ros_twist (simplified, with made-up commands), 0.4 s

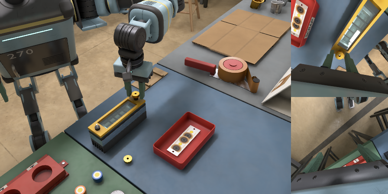R 394 -177 157, 0 0 -100, 0 100 0, 110. L 505 265 106, 0 0 -100, -70 -71 0, 34. Base. Camera 1181 37 715, -70 27 -66, 40 91 -5

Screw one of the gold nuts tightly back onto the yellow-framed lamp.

right_twist: {linear: {x: 0.000, y: 0.000, z: 0.000}, angular: {x: 0.00, y: 0.00, z: 0.00}}
right_gripper: {position: 0.110}
left_twist: {linear: {x: 0.000, y: 0.000, z: -0.001}, angular: {x: 0.00, y: 0.00, z: 2.10}}
left_gripper: {position: 0.034}
cmd_vel: {linear: {x: 0.000, y: 0.000}, angular: {z: 0.000}}
